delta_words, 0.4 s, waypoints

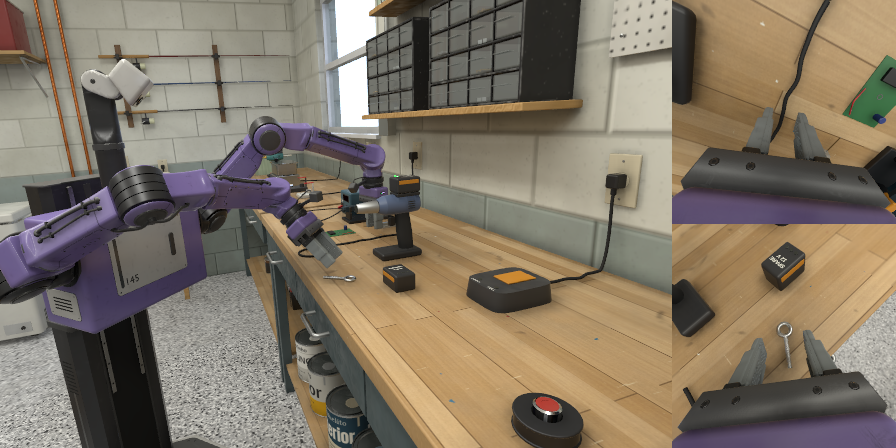R -28 324 944, 64 74 -19, -29 0 -96, 53. L 106 332 1271, 0 100 -1, -52 1 85, 32. Camera 383, -1 25 97, 100 6 0

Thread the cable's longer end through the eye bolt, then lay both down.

R down 43 away 1 tipaway 0 close 23 L down 41 near 2 tipaway 0 close 1
